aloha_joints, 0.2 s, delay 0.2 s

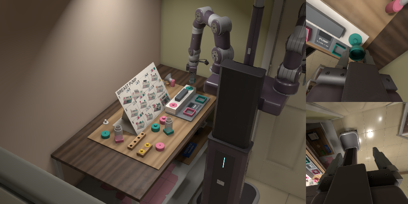R joints 3 3 19 137 0 21 -3, 288 -198 1140, 0 0 -100, 0 -100 0, 94. L joints 61 14 60 97 3 7 50, 193 429 985, 1 0 -100, 91 41 1, 43. Torso joints 887. Base. Camera -1659 -435 2250, 69 44 -58, 54 -84 0
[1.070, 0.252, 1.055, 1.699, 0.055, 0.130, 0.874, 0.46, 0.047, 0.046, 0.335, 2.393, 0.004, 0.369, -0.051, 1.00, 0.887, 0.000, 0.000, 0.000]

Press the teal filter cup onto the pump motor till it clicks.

[1.132, 0.327, 1.064, 1.648, 0.025, 0.098, 0.826, 0.36, 0.047, 0.046, 0.335, 2.393, 0.002, 0.369, -0.049, 1.00, 0.887, 0.000, 0.000, 0.000]
